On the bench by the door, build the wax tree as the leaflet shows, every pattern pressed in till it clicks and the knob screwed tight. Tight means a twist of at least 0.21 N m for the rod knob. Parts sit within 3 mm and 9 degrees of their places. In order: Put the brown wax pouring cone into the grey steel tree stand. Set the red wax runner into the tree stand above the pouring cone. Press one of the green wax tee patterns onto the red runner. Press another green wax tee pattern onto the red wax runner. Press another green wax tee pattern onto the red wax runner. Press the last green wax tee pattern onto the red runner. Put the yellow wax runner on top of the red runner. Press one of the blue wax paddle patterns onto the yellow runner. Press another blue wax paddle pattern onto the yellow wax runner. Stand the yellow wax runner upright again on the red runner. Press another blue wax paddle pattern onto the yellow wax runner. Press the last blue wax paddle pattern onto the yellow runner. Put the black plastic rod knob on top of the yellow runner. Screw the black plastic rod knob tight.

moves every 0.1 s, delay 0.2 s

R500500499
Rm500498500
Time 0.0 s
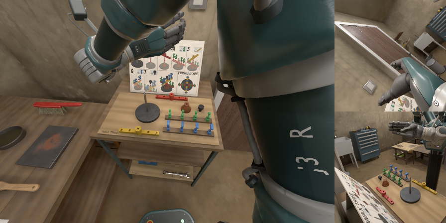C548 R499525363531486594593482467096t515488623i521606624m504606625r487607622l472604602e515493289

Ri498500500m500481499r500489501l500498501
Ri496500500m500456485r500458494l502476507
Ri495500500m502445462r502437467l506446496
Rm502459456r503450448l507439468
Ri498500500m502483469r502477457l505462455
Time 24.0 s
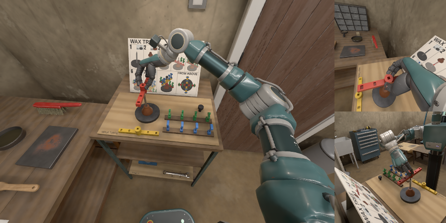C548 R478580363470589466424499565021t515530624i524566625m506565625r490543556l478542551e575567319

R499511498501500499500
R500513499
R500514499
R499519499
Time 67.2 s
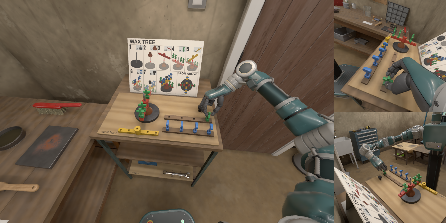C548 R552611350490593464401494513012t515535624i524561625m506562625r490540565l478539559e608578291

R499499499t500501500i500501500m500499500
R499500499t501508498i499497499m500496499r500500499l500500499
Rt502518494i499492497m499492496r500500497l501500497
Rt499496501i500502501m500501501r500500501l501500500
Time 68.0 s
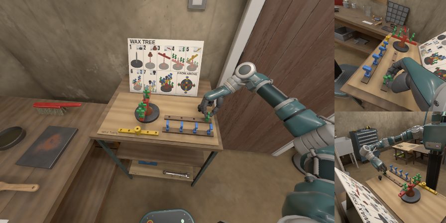C548 R552613350490593464401494513007t516537623i523560625m506559625r490540565l479539559e608578291

R497485500r500500497l501501498
R489481504500504500500l501501498e499492504
R480481507500509500500m500492496r500500497l501501498
R474484510500515500500i498492497r500500497l500500498
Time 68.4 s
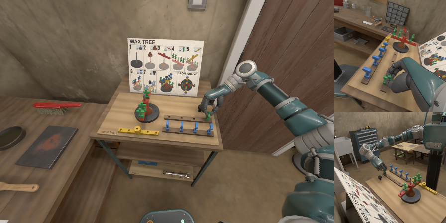C548 R552610350490593464401494513003t516540623i524558625m506557624r490540562l479540556e608578291

R472487511500519500500
R472488511500520500500r500501497l500500498
R472489511501520500500
R471490511501520501500
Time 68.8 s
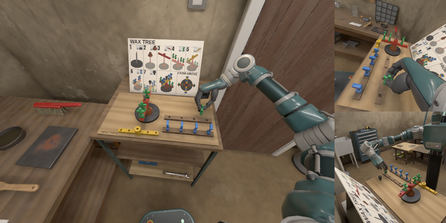C548 R543604354484593466405494531003t516540623i523558625m506557624r491540559l479540553e607576293

R471491511500521501500t501516494r499501499l500501499
R471491511500521500500
R471491511500521500500
R470492510500520500500
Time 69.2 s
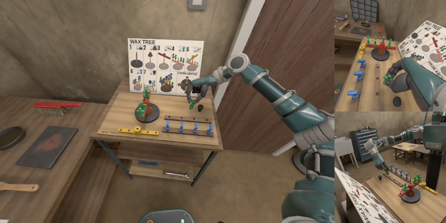C548 R531600359474593472417494556003t516540623i523558625m506557624r490541557l479541552e607575293

R470492510500520501500e494494509
R470493511501520501500
R470492511501521500500
R469493511500521500500
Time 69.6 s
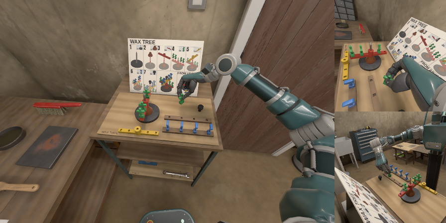C548 R519596364468592480436494577003t516540623i523558625m506557624r490542556l478541551e605573297

R469493511500520500500
R469494511500520500500
R469494511500521500500
R468495511500521500500
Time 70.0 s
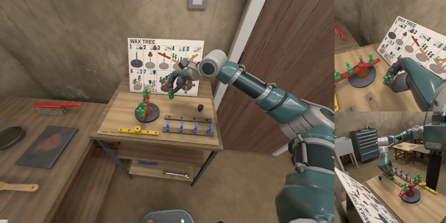C548 R507594370463592490460494591003t516540623i523558625m506557624r490542556l478541551e599571303

R467496511500520500500
R466497512501520500500
R466498512501520500500
R467500512500516500500
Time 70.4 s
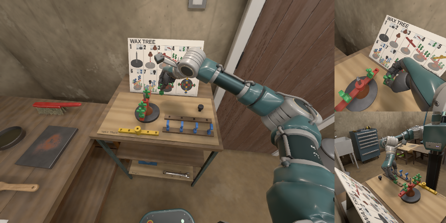C548 R495591375461592500487494599003t516540623i523558625m506557624r490542556l478541551e588571311

R470503511500510500500
R480506507500505500500e479499508
R490505503
R497502500
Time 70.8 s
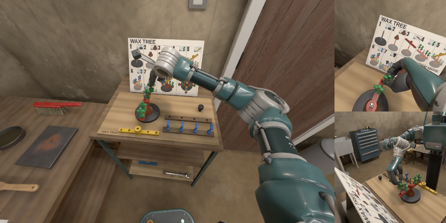C548 R482592381462592509509494599003t516540623i523558625m506557624r490542556l478541551e573571319

R498502499
hold
hold
hold
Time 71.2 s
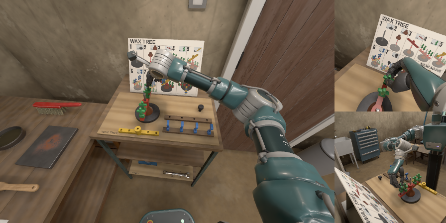C548 R480593382462592510511494599003t516540623i523558625m506557624r490542556l478541551e570571320

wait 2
R499501499502497500500
R499502500503494499500
R499503500
R499503500501498500500
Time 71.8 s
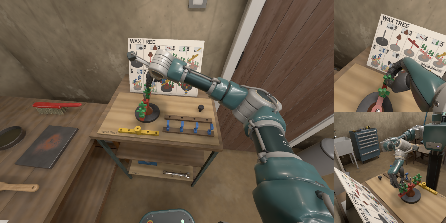C548 R480594382462592510510493599003t516540623i523558625m506557624r490542556l478541551e571571319

R499503500
R499503501
R499503500t500516493m500492497r500501499
R499504499
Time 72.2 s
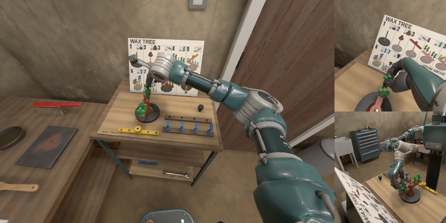C548 R480595382462592510505491600003t516540623i523558625m506557624r490542556l478541551e572572319

R499502498
hold
hold
hold
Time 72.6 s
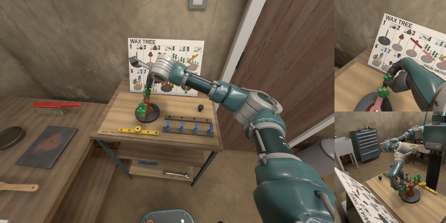C548 R480597383462592510505491600003t515540623i523558625m507558625r490543556l478541551e572573319

R499502499
R499503499
R499504499
R499504498
R499505498
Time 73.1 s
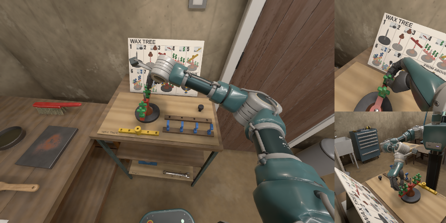C548 R480597383462592510505491599003t515540623i523558625m507558625r490543556l478541551e572573319

hold
R499502499
R499500499
R498498499500499499500
R498497499500498500500t501515494m499491495
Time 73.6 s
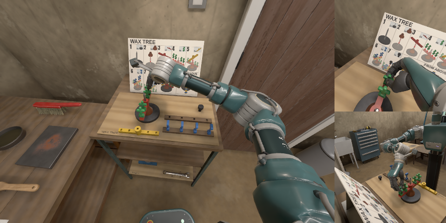C548 R480598383462592510505491599003t515540623i523559625m507558625r490543556l478541551e572574319

R498497499500498500500
R499497499
hold
hold
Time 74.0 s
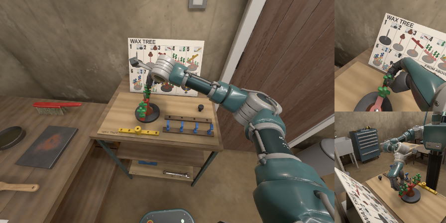C548 R479597383462592509503491600003t515540623i523558624m507557624r490543556l478541551e572573319

hold
Rt500508497i500496499m499496498
Rt500501500i500501500m500499500
R499494499t500499500m500501500
R499485499
R498475498
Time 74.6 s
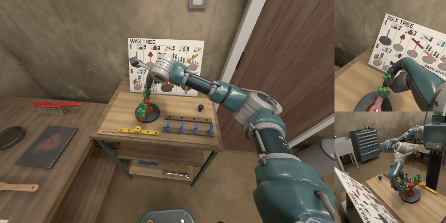C548 R479597383462592509503491600005t515538623i523559625m507558625r490543556l478541551e572573319

R498468495t500501499i500501500m500501500e498481504
R497468490501496498500t500492500i500508500m500507500r500499502l500499502
R497474485504490495500t500485501i501514501m500513501r500499504
R496482482505486492500t500484501i501514501m500514501r500497504l500498505
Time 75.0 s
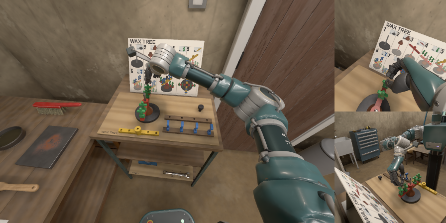C548 R479587382462592509503491600006t515538623i523560624m507559624r490543556l478541551e571569320

R495487481506484492500t500489501i501508501r500499505
R494489481506483492500
R495492481506483492500r500500502l501500502
R495493481506484491500t500499500r500500502l501500502
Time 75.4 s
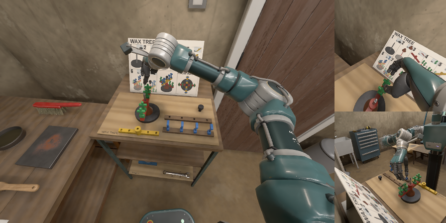C548 R478580375469595509482485597038t515521624i524574626m507574625r490540561l478539556e573563320

R495494481506484491500r500500502
R495495481506484492500r500500502l500500502
R496496481506484492500r500500502
R495497480506484492500
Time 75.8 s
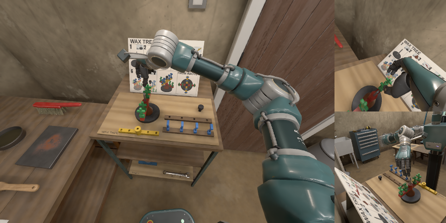C548 R477577368479597512459480589040t515520624i524574626m507574625r490540564l479539558e574561320

R495498480506483491500r500500501
R495499480506483491500e503491499
R495500480506484492500
R495501479506484492500
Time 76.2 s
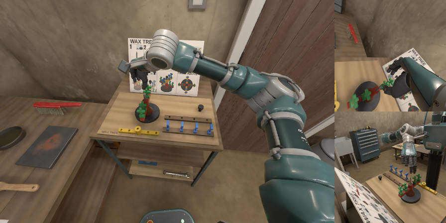C548 R475577361487598516437479575040t515520624i524574626m507574625r490540566l478539559e575559319

R495503479506484492500
R495503480506484492500
R495505479506484492500
R495507479506484491500
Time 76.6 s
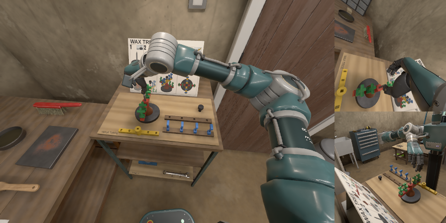C548 R474578353494597523420481557040t515520624i524574626m507574625r490540566l478539559e576556319

R496509479506484491500
R496511479506484491500
R496514478506483492500
R495520477506484492500
